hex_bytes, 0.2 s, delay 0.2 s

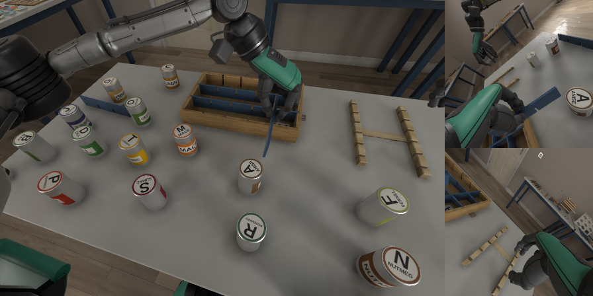R 412 269 278, 2 100 1, 9 -1 100, 40, tips 15 19 124, 24 74 126, 6 75 125, -10 41 66, -21 39 59. L 99 300 322, 0 100 -1, -96 1 29, 0, tips 15 -39 124, 23 -54 125, 7 -54 125, -10 -43 56, -22 -42 51. Base. Head 17 43. Camera 1245, -4 79 61, 100 5 0

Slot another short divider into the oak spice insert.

80080080080080080093E8008008008008008008008008008008008008008008005ED8F3874800800800FFF800800800800800800800800800800800800800800800800800800800800
